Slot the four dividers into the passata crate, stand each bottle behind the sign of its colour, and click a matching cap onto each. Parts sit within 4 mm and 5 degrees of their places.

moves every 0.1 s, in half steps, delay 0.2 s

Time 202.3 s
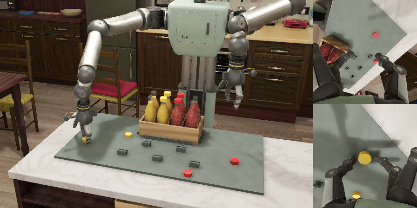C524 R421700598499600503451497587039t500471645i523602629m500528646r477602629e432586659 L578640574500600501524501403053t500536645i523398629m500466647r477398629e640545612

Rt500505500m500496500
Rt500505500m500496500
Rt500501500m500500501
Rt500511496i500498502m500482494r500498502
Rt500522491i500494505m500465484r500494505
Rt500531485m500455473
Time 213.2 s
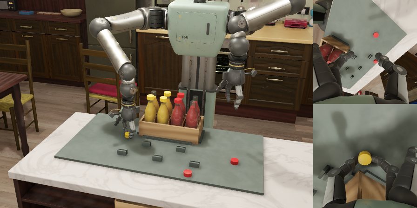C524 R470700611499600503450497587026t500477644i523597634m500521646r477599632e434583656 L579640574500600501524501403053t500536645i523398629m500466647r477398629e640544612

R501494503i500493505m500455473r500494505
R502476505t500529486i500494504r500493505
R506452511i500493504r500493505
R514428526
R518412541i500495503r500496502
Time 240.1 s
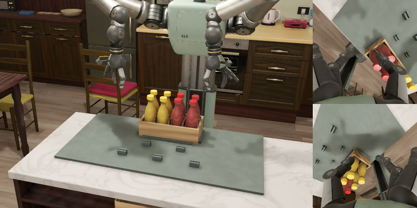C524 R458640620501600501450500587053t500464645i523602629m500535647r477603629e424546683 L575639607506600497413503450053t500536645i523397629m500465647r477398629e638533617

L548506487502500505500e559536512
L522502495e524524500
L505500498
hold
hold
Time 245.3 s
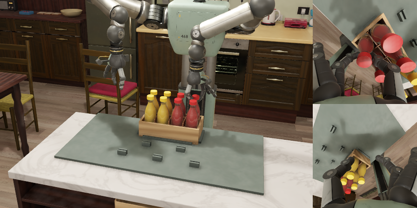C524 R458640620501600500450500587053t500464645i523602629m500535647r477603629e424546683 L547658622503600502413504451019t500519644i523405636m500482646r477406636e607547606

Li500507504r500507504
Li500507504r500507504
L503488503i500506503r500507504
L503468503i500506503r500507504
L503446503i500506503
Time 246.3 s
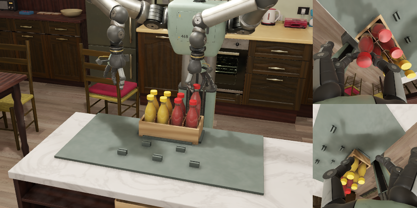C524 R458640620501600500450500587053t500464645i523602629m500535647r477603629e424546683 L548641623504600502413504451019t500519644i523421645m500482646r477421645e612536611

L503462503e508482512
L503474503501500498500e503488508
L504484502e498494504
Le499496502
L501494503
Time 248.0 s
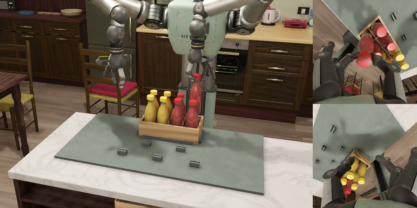C524 R458640620501600500450500587053t500464645i523602629m500535647r477603629e424546683 L548633624505600503413505451019t500519644i523422645m500482646r477421645e614532614

L504516502
L502526501
L498536499
L498548499
L501560503e480536482
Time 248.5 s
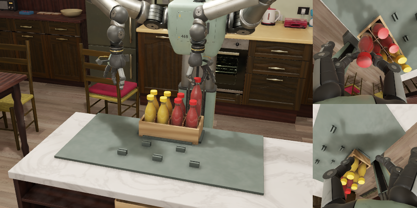C524 R458640620501600500450500587053t500464645i523602629m500535647r477603629e424546683 L548640623505600503413505451019t500519644i523422645m500482646r477421645e612536611

L505558504e481534485
L505548504e484532486
L503534503e490524489
L503522503e493518492
L504512502e495512496
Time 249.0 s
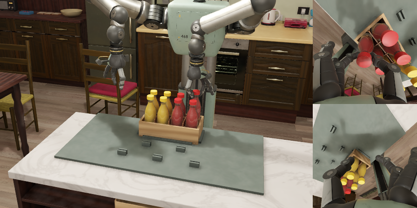C524 R458640620501600500450500587053t500464645i523602629m500535647r477603629e424546683 L548656623505600503413505451019t500519644i523422645m500482646r477421645e607545607

L502508501e496508498
L500510500e492510498
L500514500e493510497
L500514500t500471485m500543472
hold
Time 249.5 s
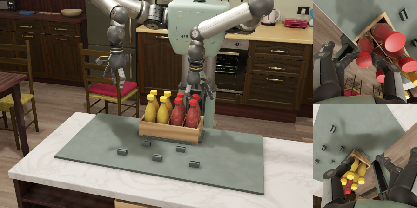C524 R458640620501600500450500587053t500464645i523602629m500535647r477603629e424546683 L547659623504600503413505451019t500519644i523422645m500482646r477421645e606547606

hold
L502516501t500477490m500535483
L502518501t500492497m500513496
Lt500501500m500501500
L504516502m500501500
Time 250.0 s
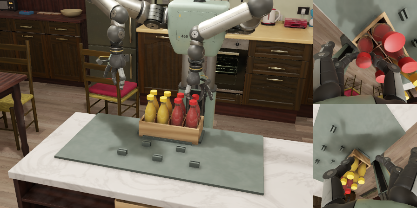C524 R458640620501600500450500587053t500464645i523602629m500535647r477603629e424546682 L547659623504600503413505451020t500518643i523422645m500481645r477421645e605547606

L504508502t500502501m500501500
L503494503
L505476504t500503500m500499500
L505458504t500509500i500492496m500495500r500492496
L505442503t500512501i500486492m500491500r500486492
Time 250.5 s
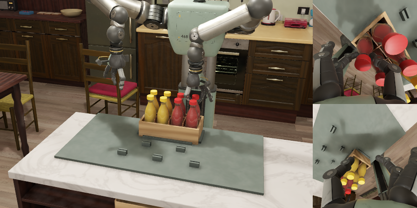C524 R458641620501600501450500587053t500464645i523602629m500535647r477603629e424546683 L547660623504600503413505451025t500520644i523422645m500478646r477421645e606547606

L510436498t500511501i500484491m500492500r500486492
L526442488t500506501i500487491m500496500r500488492
L547454475i500489491m500499500r500490493
L570464464499500502500i500495496r500492493e580480517
L583476459500500504500i500492493e595488519
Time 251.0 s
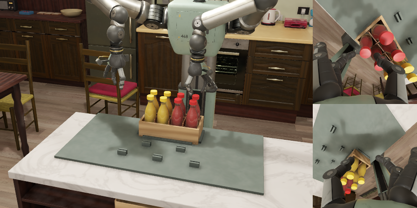C524 R458640620501600500450500587053t500464645i523602629m500535647r477603629e424546683 L552644620504600502413505451045t500532645i523405635m500469646r477404635e616538610

L590484458498500504500r500496496
L589490460498500504500i500496496
L588494461498500504500i500497497
L584496466i500497497
L568498476497500501500e558510527
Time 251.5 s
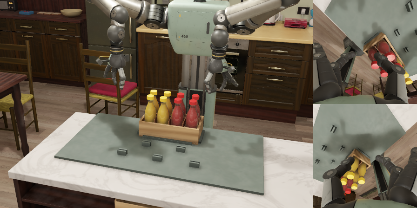C524 R458640620501600500450500587053t500464645i523602629m500535647r477603629e424546683 L575640607500600501413501451045t500532645i523401632m500469646r477398629e644539616

L549498485
L527498495
hold
L499500502
hold
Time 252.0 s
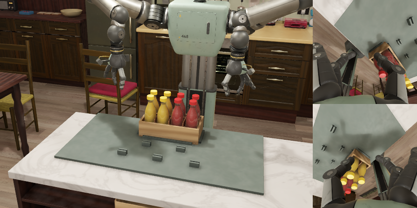C524 R458640620501600500450500587053t500464645i523602629m500535647r477603629e424546683 L586640603499600500413500451045t500532645i523400632m500469646r477398629e654541621

hold
hold
L501498503
hold
L499498502
hold
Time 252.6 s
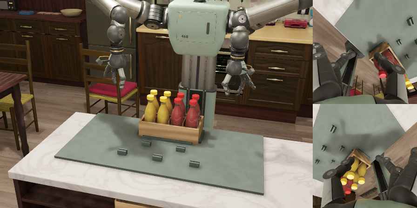C524 R458640620501600500450500587053t500464645i523602629m500535647r477603629e424546683 L586640603500600500413500451045t500532645i523400632m500469646r477398629e654540621

hold
hold
hold
hold
hold
hold
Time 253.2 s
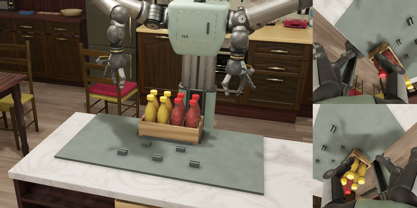C524 R458640620501600500450500587053t500464645i523602629m500535647r477603629e424546683 L586640603500600500413500451045t500532645i523400632m500469646r477398629e654540621

hold
hold
hold
hold
hold
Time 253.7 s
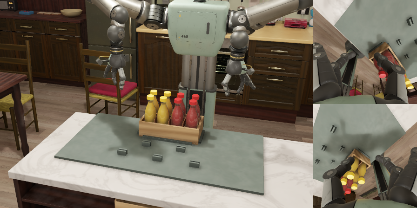C524 R458640620501600500450500587053t500464645i523602629m500535647r477603629e424546683 L586640603500600500413500451045t500532645i523400632m500469646r477398629e654540621

done
